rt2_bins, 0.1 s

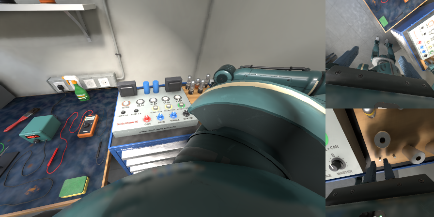R 149 -480 62, 0 0 -100, -63 -77 0, 21. L 360 142 490, 0 0 -100, 0 -100 0, 110. Base. Head -49 44. Camera 82 -62 457, 46 -54 -70, -76 -65 0

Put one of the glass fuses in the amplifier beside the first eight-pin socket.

0 128 127 123 128 128 128 207 128 128 128 128 128 128 0 128 128 128 128 128
